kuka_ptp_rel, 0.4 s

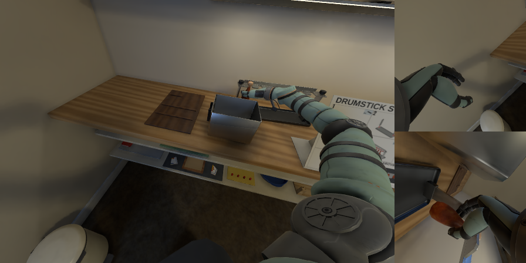R joints 46 84 -42 52 -27 44 10, 624 -622 1012, 87 -36 -34, 37 93 -3, 36, tips 12 15 104, 20 64 106, 5 64 106. L joints 146 86 -107 127 -138 113 -108, 462 273 1182, 25 2 -97, -71 -68 -20, 36, tips 13 -15 104, 20 -64 105, 5 -64 105. Torso joints 220. Base. Head -27 36. Camera 151 -41 1348, 62 -37 -69, -45 -89 7

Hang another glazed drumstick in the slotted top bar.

R: PTP_REL {A1 -3.54, A2 3.36, A3 1.75, A4 5.94, A5 2.65, A6 -3.23, A7 1.52}
R: GRIP(34.1)
R: SET_middle({middle_x -0.3, middle_y -1.0, middle_z -0.2})
L: PTP_REL {A1 0.05, A2 0.08, A3 0.00, A4 0.09, A5 -0.01, A6 0.05, A7 -0.01}
L: GRIP(36.2)
